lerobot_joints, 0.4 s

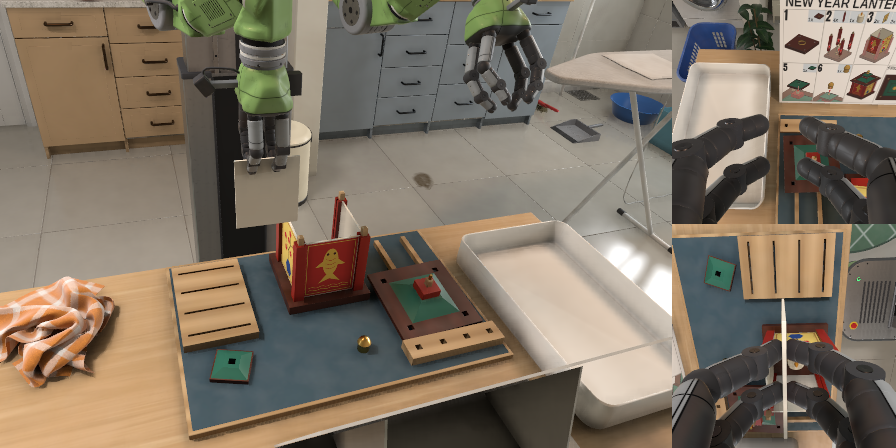R joints -15 -1 73 42 118 150 -47, 532 -78 288, 1 0 -100, -100 0 -1, 0, tips 18 -6 146, 18 7 146, -18 6 146, -18 -6 146. L joints 14 -22 78 74 44 -110 115, 591 280 391, 65 0 -76, -1 -100 0, 22, tips 18 18 146, 18 -19 146, -18 -19 146, -18 19 146. Torso joints 848. Base. Camera 1200 -235 679, -75 31 -59, 33 94 8
{"right_j1.pos": -14.8, "right_j2.pos": -0.9, "right_j3.pos": 73.2, "right_j4.pos": 41.9, "right_j5.pos": 118.4, "right_j6.pos": 149.7, "right_j7.pos": -46.5, "right_grip.pos": 0, "right_thumb_x.pos": 18.4, "right_thumb_y.pos": -5.7, "right_thumb_z.pos": 145.5, "right_index_x.pos": 18.4, "right_index_y.pos": 6.9, "right_index_z.pos": 145.7, "right_middle_x.pos": -18.4, "right_middle_y.pos": 6.5, "right_middle_z.pos": 145.8, "right_ring_x.pos": -18.4, "right_ring_y.pos": -6.1, "right_ring_z.pos": 145.7, "left_j1.pos": 13.5, "left_j2.pos": -21.5, "left_j3.pos": 77.8, "left_j4.pos": 73.9, "left_j5.pos": 44.5, "left_j6.pos": -110.0, "left_j7.pos": 115.0, "left_grip.pos": 17, "left_thumb_x.pos": 17.9, "left_thumb_y.pos": 18.5, "left_thumb_z.pos": 146.2, "left_index_x.pos": 18.4, "left_index_y.pos": -19.1, "left_index_z.pos": 146.3, "left_middle_x.pos": -18.4, "left_middle_y.pos": -18.6, "left_middle_z.pos": 146.5, "left_ring_x.pos": -18.4, "left_ring_y.pos": 18.6, "left_ring_z.pos": 146.5, "t1.pos": 847.5, "forward.pos": 0.0, "left.pos": 0.0, "turn_left.pos": 0.0}

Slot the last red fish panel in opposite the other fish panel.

{"right_j1.pos": -26.5, "right_j2.pos": -8.7, "right_j3.pos": 83.1, "right_j4.pos": 40.2, "right_j5.pos": 116.4, "right_j6.pos": 152.4, "right_j7.pos": -37.1, "right_grip.pos": 0, "right_thumb_x.pos": 18.4, "right_thumb_y.pos": 15.6, "right_thumb_z.pos": 132.8, "right_index_x.pos": 18.4, "right_index_y.pos": -25.0, "right_index_z.pos": 124.9, "right_middle_x.pos": -18.4, "right_middle_y.pos": -25.4, "right_middle_z.pos": 124.6, "right_ring_x.pos": -18.4, "right_ring_y.pos": 25.5, "right_ring_z.pos": 124.9, "left_j1.pos": 13.5, "left_j2.pos": -21.4, "left_j3.pos": 77.8, "left_j4.pos": 73.8, "left_j5.pos": 44.4, "left_j6.pos": -109.9, "left_j7.pos": 114.9, "left_grip.pos": 17, "left_thumb_x.pos": 17.9, "left_thumb_y.pos": 18.4, "left_thumb_z.pos": 146.2, "left_index_x.pos": 18.4, "left_index_y.pos": -18.7, "left_index_z.pos": 146.2, "left_middle_x.pos": -18.4, "left_middle_y.pos": -18.7, "left_middle_z.pos": 146.4, "left_ring_x.pos": -18.4, "left_ring_y.pos": 18.7, "left_ring_z.pos": 146.4, "t1.pos": 847.5, "forward.pos": 0.0, "left.pos": -0.1, "turn_left.pos": 0.0}
